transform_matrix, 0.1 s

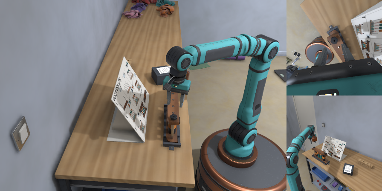R 407 462 1097, 0 0 -100, 100 2 0, 46. Base. Camera 178 1403 1824, 31 -75 -58, -93 -38 0
matrix: -0.020 1.000 -0.001 0.407 1.000 0.020 -0.003 0.462 -0.003 -0.001 -1.000 1.097; gripper: 0.046
base: 0.000 0.000 0.000

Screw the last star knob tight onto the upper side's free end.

done
